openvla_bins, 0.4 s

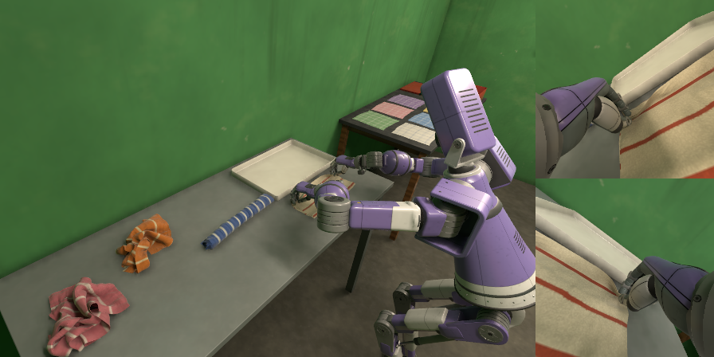R 329 -23 1562, -32 62 72, -68 -67 28, 0, tips 15 44 122, 21 57 124, 5 55 124, -13 53 122. L 134 93 1373, -32 63 71, 69 67 -28, 0, tips 16 -42 123, 21 -57 125, 4 -56 125, -12 -51 122. Base. Camera 1702, 5 -83 -56

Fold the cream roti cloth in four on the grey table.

138 112 107 115 134 115 0 128 128 128 128 128 128 128 128 128 128 128 128 139 112 107 116 137 117 0 128 128 128 128 128 128 128 128 128 128 128 128 128 128 128
